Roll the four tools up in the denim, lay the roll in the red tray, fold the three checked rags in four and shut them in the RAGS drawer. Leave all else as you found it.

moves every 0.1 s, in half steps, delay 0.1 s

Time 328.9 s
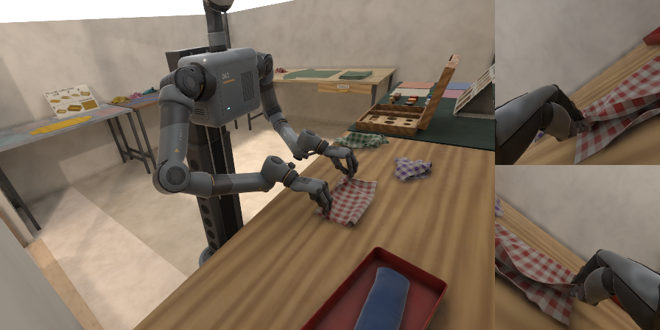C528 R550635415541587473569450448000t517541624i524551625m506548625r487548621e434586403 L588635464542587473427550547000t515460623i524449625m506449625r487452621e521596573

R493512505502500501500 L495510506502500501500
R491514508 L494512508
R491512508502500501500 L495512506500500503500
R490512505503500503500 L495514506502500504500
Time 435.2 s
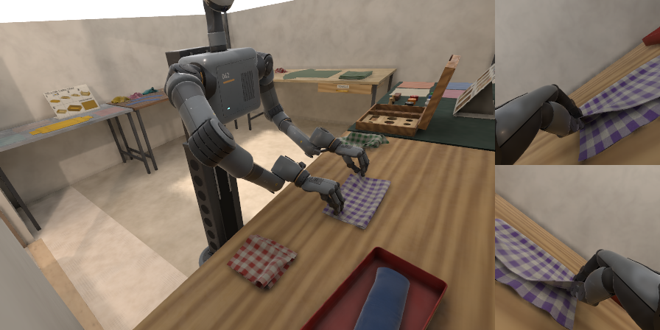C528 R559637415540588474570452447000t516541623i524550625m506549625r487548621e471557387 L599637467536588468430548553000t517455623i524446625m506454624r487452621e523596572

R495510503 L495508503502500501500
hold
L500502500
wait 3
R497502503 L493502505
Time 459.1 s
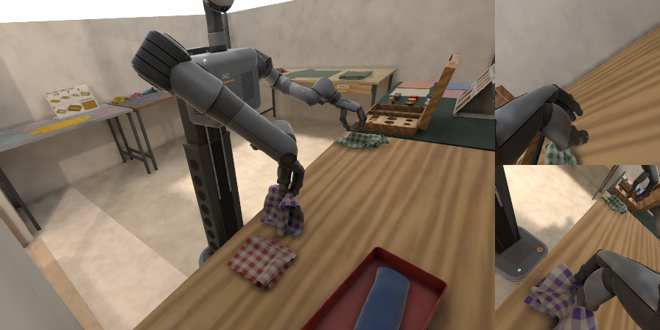C528 R518620419479595475560532573000t517536623i524552625m506553624r487547621e459508381 L605604509518598491413521545028t517476624i526431625m506431624r485431621e530562603

R523528532489500509500
R523530532487500510500
R523530532487500510500
R524530531487500510500
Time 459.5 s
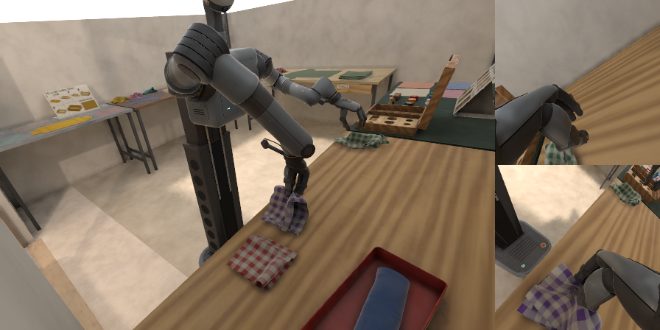C528 R523625425473590467557543570000t517536623i524552624m506553624r487547621e477508387 L605604509518598491413521545028t517476624i526431625m506431624r485431621e530562603

R523530532488500511500
R523530532489500509500
R523530532491500508500
R524528531490500505500
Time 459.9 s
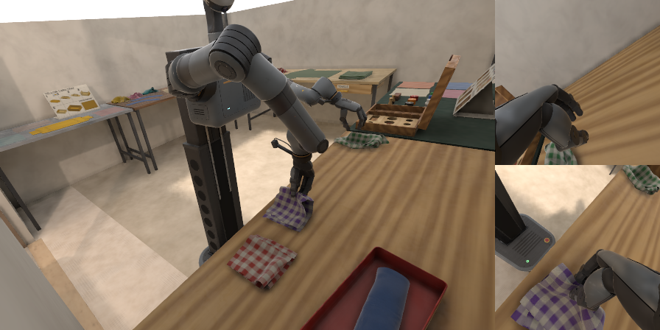C528 R528631432465584459553554565000t517537623i524552625m506553624r487547621e493511397 L605604509518598491413520545028t517476624i526431625m506431624r485431621e530562603

R523528532495500503500
R521526531
R518522523501500498500
R511518515504500495500
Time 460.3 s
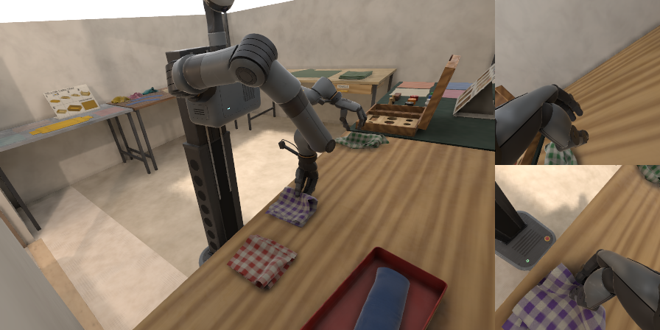C528 R533637439463581455551558563000t517537623i524552625m506553624r487547621e501516404 L605604509518598491413520545028t517476624i526431625m506431624r485431621e530562603

R505512507
hold
hold
hold
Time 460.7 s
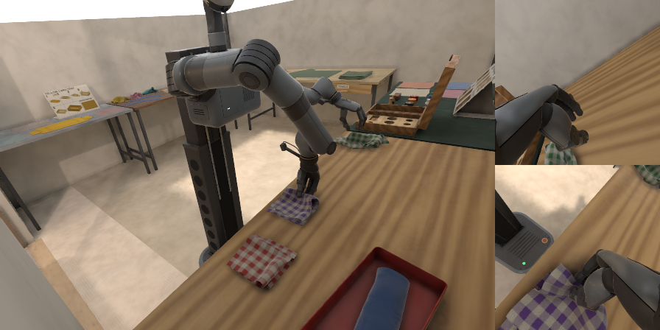C528 R534639441464583457553556564000t517537623i524552625m506553624r487547621e502518405 L605604509518598491413521545028t517476624i526431625m506431624r485431621e530562603

R500500500t503520492i499488495m500495497r500503500
R502500501501500498500t501505498i500502499m500506500r499508500
R502500504504500498500t500488500i502517500m500514500r498526502
R502498504504500498500t500482501i502519500m500519500r498527501
R502498504503500497500t500481501i502520500m500517500r498517499
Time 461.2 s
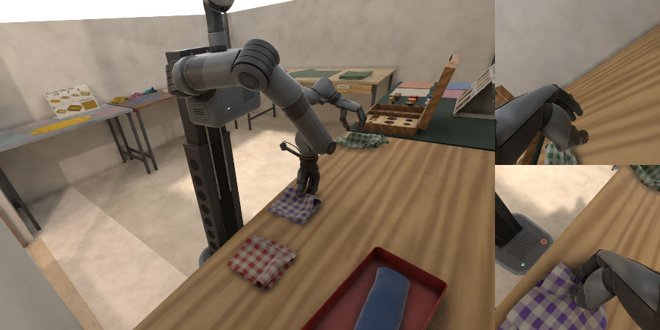C528 R535639441465584458553554565013t517532622i525561624m506562624r486564623e502518404 L605604509518598491413520545028t517476624i526431625m506431624r485431621e530562603

R503498505504498495500t500490501i501510500
R503498505i501506500m500506501r500501499
R505500504504500498500i500504501m500503501
R505500504505500497500m500501501
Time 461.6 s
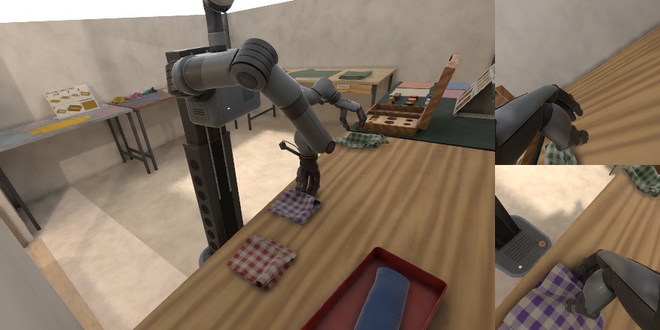C528 R535638442467586460554552567040t517518624i526574624m506575624r485575621e501518403 L605604509518598491413521545028t517476624i526431625m506431624r485431621e530562603

R502500504i500502500
R502498504503500497500i500502500m500499500
R503498505503500497500i500501500
R502498504503500497500i500499500
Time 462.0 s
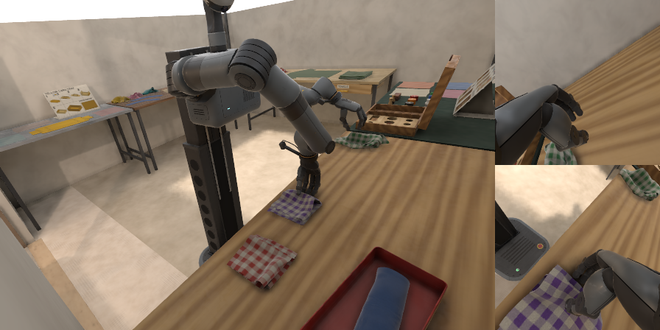C528 R536637443469587462555548568042t517518624i526577625m506576625r485575621e500518402 L605604509518598491413520545028t517476624i526431625m506431624r485431621e530562603

R500500503
hold
Ri500499500
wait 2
R506488505504502498500t500502500i500499500m500499500r500498500 L516502509500496500500t500506500i501494500m500494500r499494500
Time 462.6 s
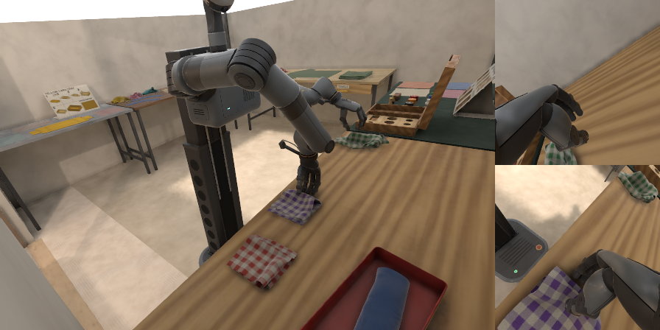C528 R537637444470588463555547568041t517518624i526575625m506575625r485575621e500517402 L605604509518598491413520545028t517476624i526431625m506431624r485431621e530562603

R511474509507504495500t501509499i500495499m500497499 L533502517499492502500t500511500i501489500m500489500r499489500
R512462510508506494500t500503500i500498500m500499500 L549502523500488503500
R512454510509508492500t500509498i500495499m500497499 L559502526503484503500
R510454501512512492500t499497500i500501500m500499500 L560502525502484501500
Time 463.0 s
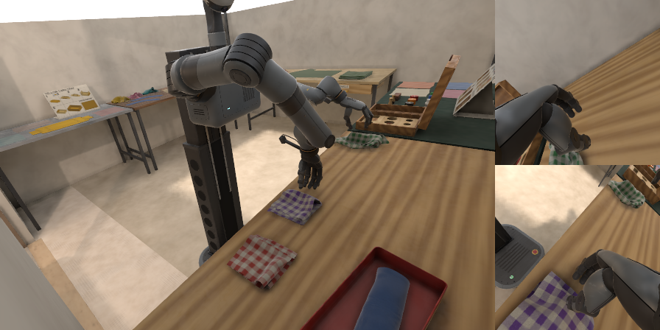C528 R539630446472591468559542569033t517523623i526572624m506573624r485573621e498515400 L613604513517598492410519539048t517485624i526421625m506421624r484421621e532562603

R506458492514516493500 L554504520500486503500e527496489
R503462484514522493500t500495501m500501501 L550504516502488501500
R501464483515526494500 L547504513502488501500
R500468482515528497500 L544506513500490500500
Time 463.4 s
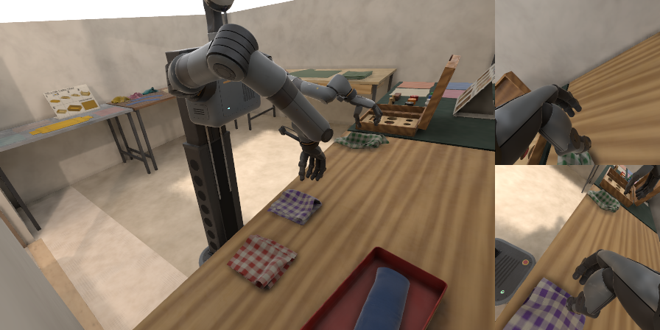C528 R540622445474594479569533564035t516521623i526572624m506573624r485573621e490510394 L624604517517598494406517530050t517487624i527420625m506420624r484420621e538561600

R501470480515530497500 L542506512500490500500
R502472479517532496500 L541508511502490501500
R501474477517532496500 L539508509502490501500
R501476477517532496500 L538506508500490500500
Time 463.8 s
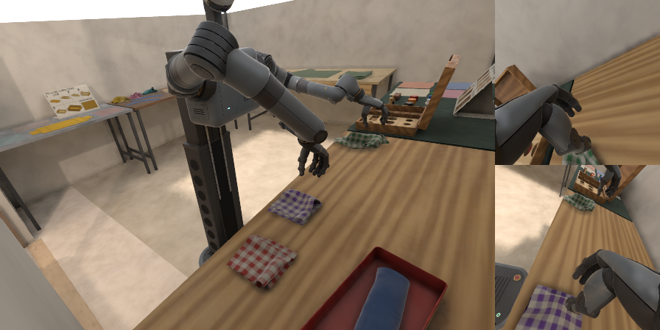C528 R541614441475597499585522548036t517521624i526573624m506573625r485573621e480508388 L634605520516599496404516522050t517487624i527420625m506420624r484420621e543563597

R502476479518532494500 L535506508500492500500
R503478481516530493500 L533506510500492500500
R503480481515528494500 L533506510500492500500
R503482481515526494500 L533510510500492503500
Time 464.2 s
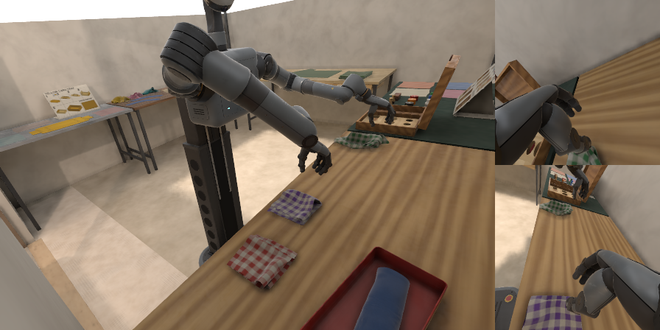C528 R541609437481597516595513530036t517521624i526573624m506573625r485573621e469507384 L642606522515599497403516516050t517487624i527420625m506420624r484420621e547564593

R503482481514526493500 L533510510500492503500
R504482480514528493500 L532508511502492501500
R505482481515528492500 L531508510502492501500e519498487
R504484483515526492500 L531510510499492502500
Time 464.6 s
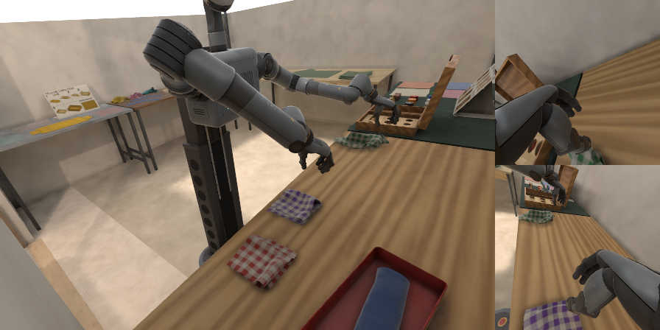C528 R543604433491595529599506511036t517521624i526573624m506573625r485573621e462505382 L649608525513599499401514510050t517487624i527420625m506420624r484420621e551565590

R504484483515526492500 L529508509499494502500
R504486483515526492500 L528510510502494501500
R505488481516526490500 L528510510502494501500
R505488481516526490500 L526512509500494500500
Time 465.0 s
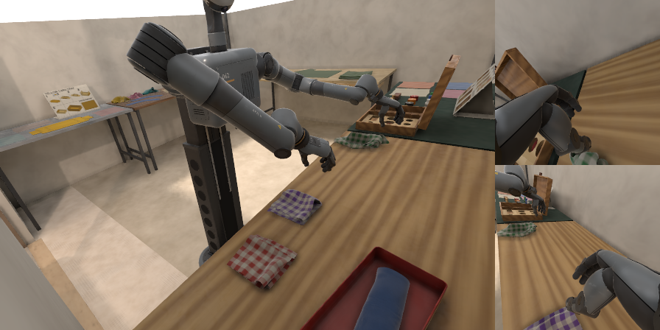C528 R544600430504591540600500491036t517521624i526573624m506573625r485573621e455505381 L655610527512599499401512505050t517487624i527420625m506420624r484420621e554565586

R505490481515526489500 L525510508499494502500
R507490482515526489500e462528492 L523510507500494503500
R507492482515526489500 L522512508502494501500
R504496485513522490500 L518510507500496500500
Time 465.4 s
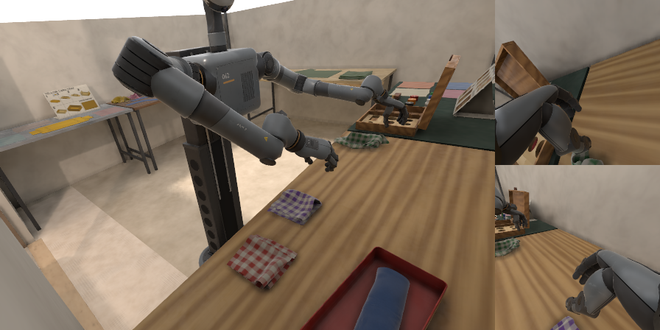C528 R546598426518586548596494474036t517521624i526573624m506573625r485573621e447510379 L660611528511599500401511501050t517487624i527420625m506420624r484420621e557566583

R503498490509514492500 L512506505500498500500
R501500496504508495500 L506504502500498500500
hold
hold
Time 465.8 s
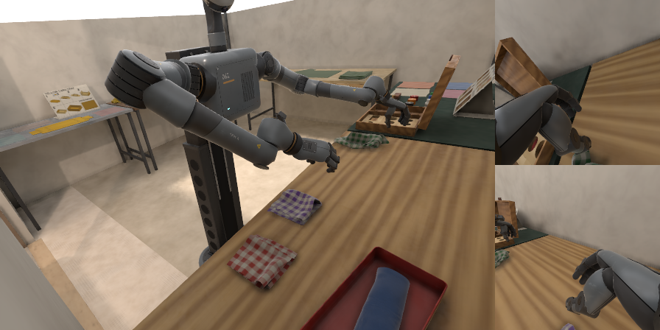C528 R547596424528582550592491462036t517521624i526573624m506573625r485573621e442515378 L663613529510599500401510499050t517487624i527420625m506420624r484420621e559567581

L500502500
L500502500t500498500i500502500m500502500r500502500
L502508507500492503500t500494500m500501500
L504516517500482503500t500498500m500501500
L505524528499472504500t500495500i500503500m500501500
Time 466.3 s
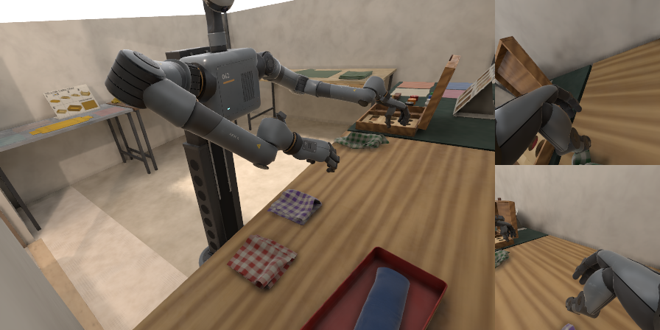C528 R547596424528582550592491462036t517521624i526573624m506573625r485573621e442515378 L663613530510600500401510496047t517485624i526421625m506421624r485421621e559567580

L507532535499466504500t500501500i500501500
L509534533500466506500
L507534529500470506500i500499500
L505532528499474504500
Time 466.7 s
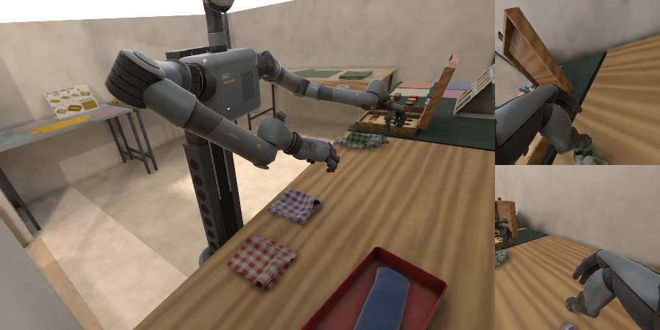C528 R547596424528582550592491462036t517521624i526573624m506573625r485573621e442515378 L665619537506600501404506474044t517483624i526423625m506422624r485422621e560570576

L503534524497478503500t500501500
L503534521499482502500
R500502500 L500534518500484503500
L500534516500486503500e505502488
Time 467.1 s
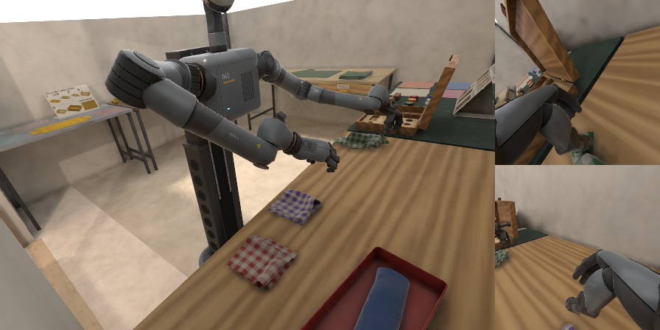C528 R547596424528582550592491462036t517521624i526573624m506573625r485573621e442515378 L666626542503600501410503458045t517484624i526422625m506422624r485422621e560573572

L501532511499488502500
L501526508499492502500
L499520504
L500510503500498500500
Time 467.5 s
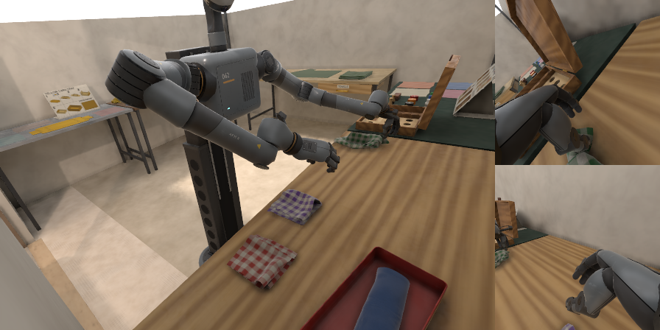C528 R547597424528582550592491462036t517521624i526573624m506573625r485573621e442515378 L666632545501600500414501449045t517484624i526422625m506422624r485422621e561574570

L499504502
hold
hold
L498510499500494500500
